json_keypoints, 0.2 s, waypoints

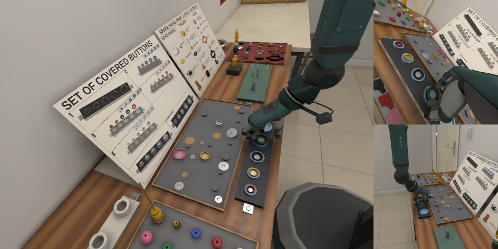R 386 238 24, -2 -3 -100, 82 58 -4, 17, tips 17 24 107, 18 68 108, 7 44 67. Camera 253 643 474, 55 -49 -68, -74 -67 -12
{"arm": {"points": [388.4, 241.8, 144.2, 370.6, 227.0, 25.0, 400.8, 248.4, 23.6], "thumb": [16.9, 23.9, 107.0], "index": [17.6, 67.5, 107.6], "middle": [6.6, 44.4, 66.5]}}

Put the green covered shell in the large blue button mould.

{"arm": {"points": [390.7, 243.7, 138.9, 372.2, 226.6, 20.4, 399.4, 246.5, 18.1], "thumb": [16.8, 25.3, 106.0], "index": [17.6, 65.0, 106.6], "middle": [6.6, 44.0, 66.5]}}
